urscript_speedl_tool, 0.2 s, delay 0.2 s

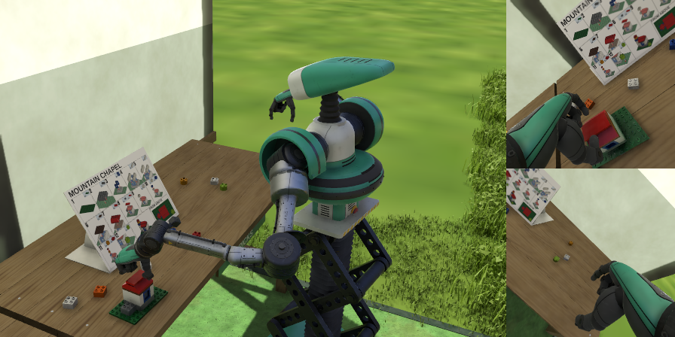R 142 705 1985, 0 100 0, -97 0 25, 49, tips 15 3 124, 15 91 125, 7 44 74, -10 40 66, -22 39 59. L -314 910 1164, 1 100 6, 88 2 -47, 26, tips 17 -19 107, 16 -75 109, 6 -44 65, -10 -41 57, -22 -41 52. Base. Camera 1798, 1 43 90, 100 -3 0

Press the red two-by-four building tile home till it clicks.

speedl(in_tool([0.000, 0.000, 0.000, 0.00, 0.00, 0.00]), a=5) # right
rq_move(125) # right
set_thumb([0.000, 0.000, 0.000]) # right
set_index([0.000, 0.000, 0.000]) # right
set_middle([0.000, 0.000, 0.000]) # right
set_ring([0.000, 0.000, 0.000]) # right
set_little([0.000, 0.000, 0.000]) # right
speedl(in_tool([-0.001, 0.066, 0.000, -0.32, 0.12, -0.03]), a=5) # left
rq_move(127) # left
set_thumb([0.000, 0.000, 0.006]) # left
set_index([0.000, 0.000, 0.000]) # left
set_middle([0.000, 0.000, 0.012]) # left
set_ring([0.000, 0.001, 0.005]) # left
set_little([0.002, 0.004, 0.009]) # left
set_base([0.000, 0.000, 0.00])
